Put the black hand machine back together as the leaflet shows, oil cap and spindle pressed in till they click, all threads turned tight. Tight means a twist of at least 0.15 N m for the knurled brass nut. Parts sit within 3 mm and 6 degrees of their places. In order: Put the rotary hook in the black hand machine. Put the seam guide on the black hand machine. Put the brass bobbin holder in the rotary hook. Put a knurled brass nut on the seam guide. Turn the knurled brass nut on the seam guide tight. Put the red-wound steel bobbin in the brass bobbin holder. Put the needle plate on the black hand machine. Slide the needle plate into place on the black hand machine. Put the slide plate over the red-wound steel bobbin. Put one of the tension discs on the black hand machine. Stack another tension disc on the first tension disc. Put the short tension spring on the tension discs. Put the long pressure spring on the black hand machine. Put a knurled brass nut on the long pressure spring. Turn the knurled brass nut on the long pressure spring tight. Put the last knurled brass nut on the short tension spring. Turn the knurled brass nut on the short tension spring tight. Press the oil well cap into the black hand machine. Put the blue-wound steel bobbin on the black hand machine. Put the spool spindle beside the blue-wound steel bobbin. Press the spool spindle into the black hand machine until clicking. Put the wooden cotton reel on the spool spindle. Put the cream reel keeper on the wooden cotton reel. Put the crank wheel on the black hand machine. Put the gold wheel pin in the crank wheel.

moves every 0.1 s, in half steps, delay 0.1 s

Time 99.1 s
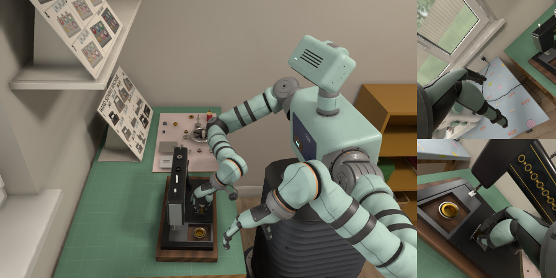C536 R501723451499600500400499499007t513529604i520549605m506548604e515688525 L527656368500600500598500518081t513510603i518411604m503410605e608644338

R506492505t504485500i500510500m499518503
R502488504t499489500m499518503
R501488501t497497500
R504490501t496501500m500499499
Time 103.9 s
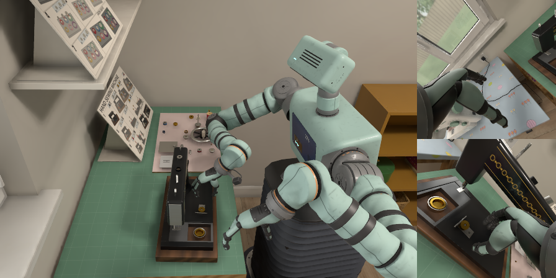C536 R505714462499600500400499500046t513510605i520569605m505569606e515688532 L527656368500600500598500518081t513510603i518411604m503410605e608644338

R508494606501492499500e524504609
R502498606501492499500e539508612
R497502606e551504615
R492504605501498499500e559494614
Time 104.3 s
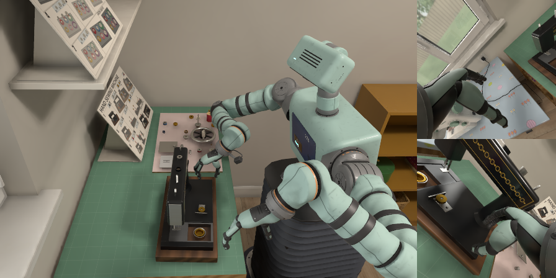C536 R506713485500600499400500494048t513509605i520570605m505570605e519688556 L527656368500600500598500518081t513510603i518411604m503410605e608645338

R488506604
R485508604501506501500
R482512605501512501500
R479514602500516500500
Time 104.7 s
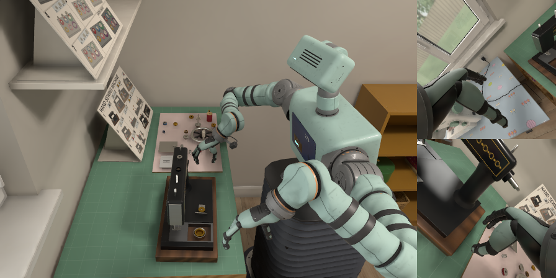C536 R503715508500600500400500497048t513509605i520570605m505570605e534683580 L527656368500600500598500518081t513510603i518411604m503410605e608645338

R478516601500520500500
R479518599503522500500
R483520597503522500500
R487524593500522500500
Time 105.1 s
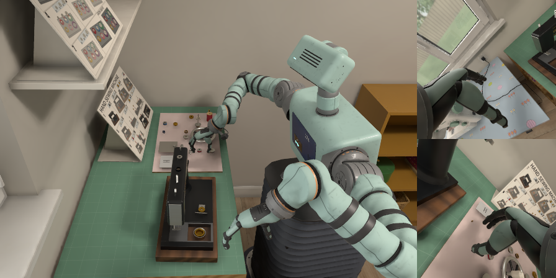C536 R498719530500600500401500511048t513509605i520570605m505570605e548672596 L527656368500600500598500518081t513510603i518411604m503410605e608645338

R492526581500518500500
R498524568501512501500
R503524554501508501500
R505524539500506500500
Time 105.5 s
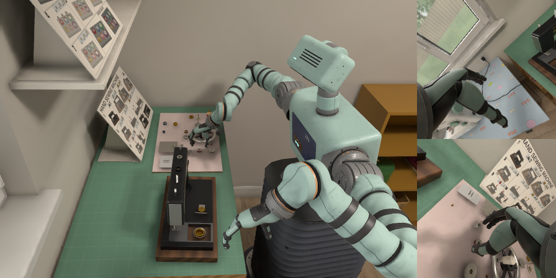C536 R497725547500600500403500523048t513509605i520570605m505570605e558662602 L527656368500600500598500518081t513510603i518411604m503410605e608644338

R506520521500504500500
R504514511
R503506505500502500500
hold
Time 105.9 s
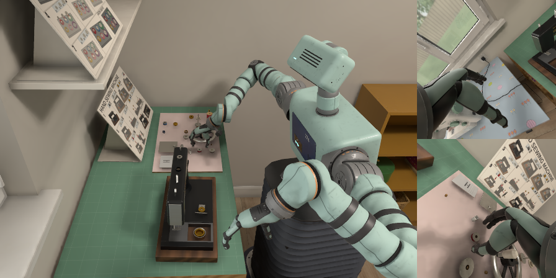C536 R497729551500600500403500525048t513509605i520570605m505570605e561661603 L527656368500600500598500518081t513510603i518411604m503410605e608644338

hold
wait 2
R501498499
hold
hold
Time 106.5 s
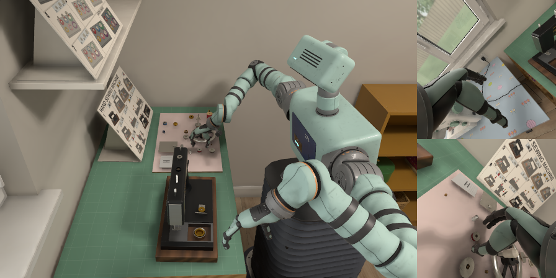C536 R497730551500600500403501526048t513509605i520570605m505570605e561661603 L527656368500600500598500518081t513510603i518411604m503410605e608644338

hold
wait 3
R499510501t500507500i500495500m500494500
R497522503t500512500i500489500m500489500
R499522501t500513500i500488500m500488500
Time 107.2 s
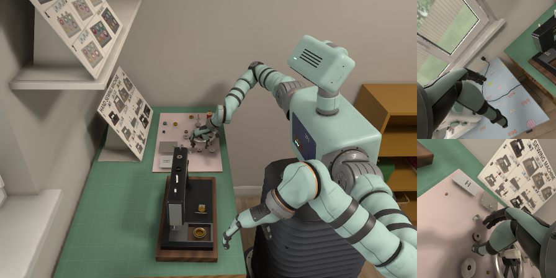C536 R497731551501600500403501526043t513512605i520568605m505567606e561662603 L527656368500600500598500518081t513510603i518411604m503410605e608644338

R501518501t500512500i500487500m500487500
R501514501t500506500i500493500m500494500
R503508500t500504499i499497499m500497499
R503502500t500500499i500497500m500497500
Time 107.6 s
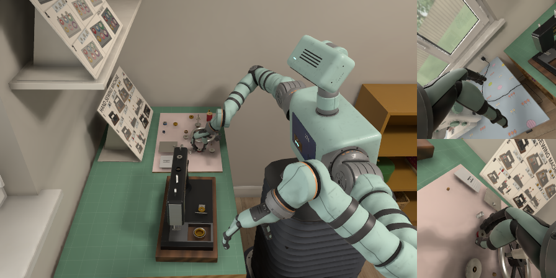C536 R497736551501600500403501526018t513524605i520554606m505554606e561667603 L527656368500600500598500518081t513510603i518411604m503410605e608644338

Rt500502500m500498500
Rt500503499m500498499
Rt501508498i499497499m500497498
Rt501511497i499496498m500495498
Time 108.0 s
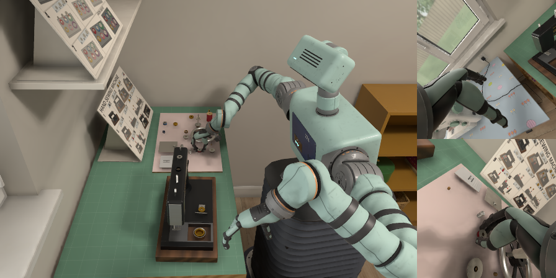C536 R497736551501600500403501526015t513525604i520552606m505553605e562667602 L527656368500600500598500518081t513510603i518411604m503410605e608644338

Rt500509497
R500496500t500508498i499496499
R501484496501498501500t500506498i499497499
R502472486501494501500t500505499m500496498
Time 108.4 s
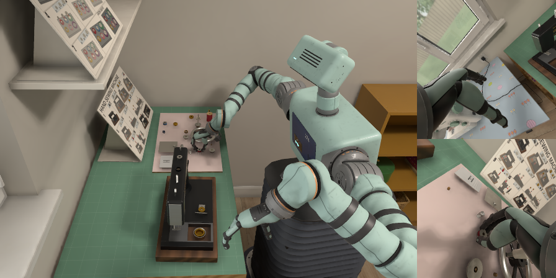C536 R497736551500600500403500525013t513527604i520552605m505553605e562667602 L527656368500600500598500518081t513510603i518411604m503410605e608644338

R505466461500488500500
R506464439500482500500t500505499i500498500m500497499
R509468420499478499500i500499500
R513472407499476499500
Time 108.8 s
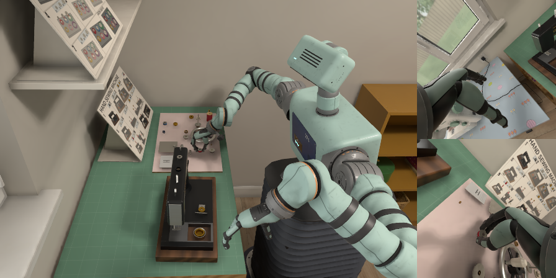C536 R498729541500600501401500515014t513526604i520552605m505553605e558668601 L527656368500600500598500518081t513510603i518411604m503410605e608644338

R517474400499474501500t500505499
R517478400499474501500e448552454
R518480401500474500500t500504499
R518480401499474499500
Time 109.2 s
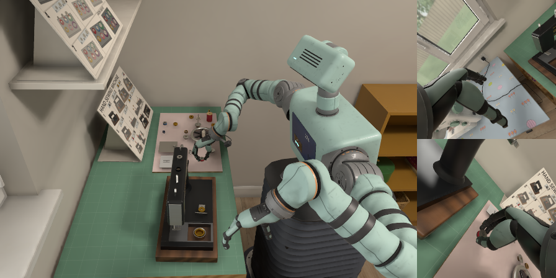C536 R500724519500600500400500496014t513526604i520552605m505553605e548679593 L527656368500600500598500518081t513510603i518411604m503410605e608644338

R519480400499474499500
R519482400500474500500
R517484400500474500500
R514484400499476499500
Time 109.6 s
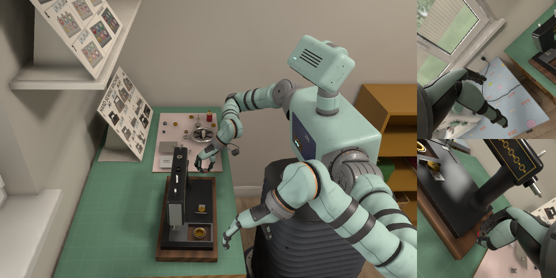C536 R504721497500600501403500476014t513526604i520552605m505553605e536690578 L527656368500600500598500518081t513510603i518411604m503410605e608644338

R514484400497476500500
R511486400497476500500
R508488400499476499500
R507488399499476499500
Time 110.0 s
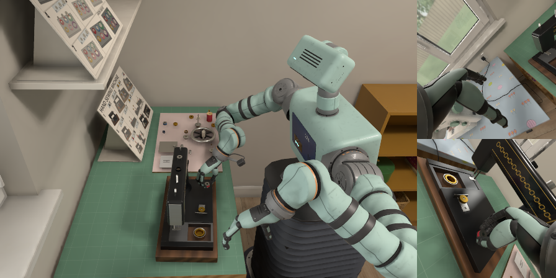C536 R506718474500600501409501459014t513526604i520552605m505553605e526695558 L527656368500600500598500518081t513510603i518411604m503410605e608644338

R504490399499478501500
R498492400499478501500
R491496404497478500500
R488500411497478500500
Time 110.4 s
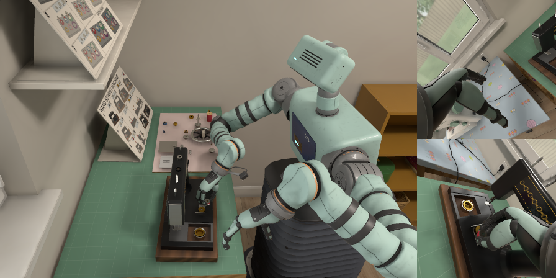C536 R506717451500600502417501444014t513526604i520552605m505553605e519695538 L527656368500600500598500518081t513510603i518411604m503410605e608644338

R485502423497480500500
R483506434497484500500
R481508449497488500500
R483510461497490500500
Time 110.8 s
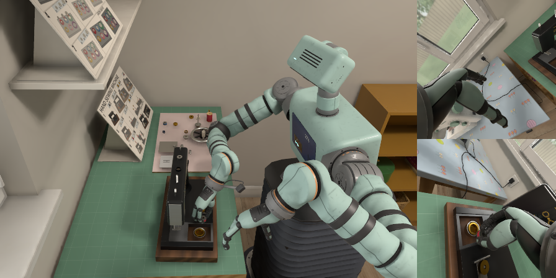C536 R502719433500600502427501432014t513526604i520552605m505553605e517691522 L527656368500600500598500518081t513510603i518411604m503410605e608644338

R487510478496492502500
R492508491
R497504497497498500500
hold
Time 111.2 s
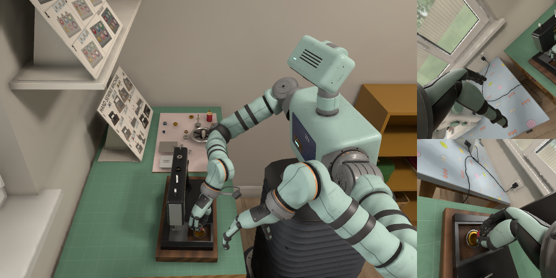C536 R500721429500600500429500429014t513526604i520552605m505553605e517691520 L527656368500600500598500518081t513510603i518411604m503410605e608644338

hold
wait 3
R500496506
hold
hold
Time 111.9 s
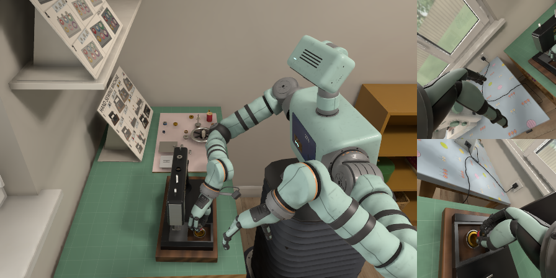C536 R500721430500600500430500429014t513526604i520552605m505553605e517691520 L527656368500600500598500518081t513510603i518411604m503410605e608644338

hold
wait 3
R504508504
R504520504
R503522503
